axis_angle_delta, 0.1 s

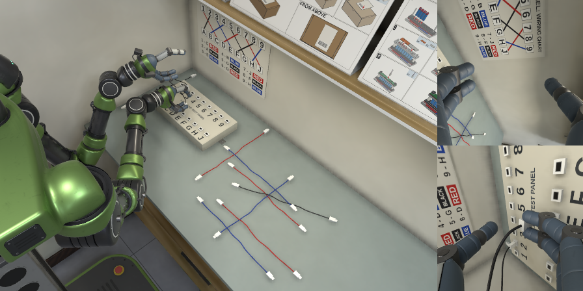R 676 235 135, 78 0 -62, -62 1 -78, 30, tips 0 -24 145, 12 23 147, -12 23 147. L 616 181 377, 94 -17 -28, 22 -29 93, 87, tips 0 52 145, 12 -51 147, -12 -51 146. Base. Camera 10 -738 1218, 43 49 -76, 76 -65 0

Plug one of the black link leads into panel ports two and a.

right position: 0.0 -0.1 0.0; gripper: 3.0; thumb: 0.0 -0.1 0.1; index: 0.0 0.0 -0.1; middle: 0.0 0.0 0.0
left position: 0.0 -0.2 0.0; rotation: 0.89 0.39 0.22 0.1; gripper: 8.6; thumb: 0.0 0.0 0.0; index: 0.0 0.0 0.0; middle: 0.0 0.0 0.0
base: -0.4 2.5 0.0
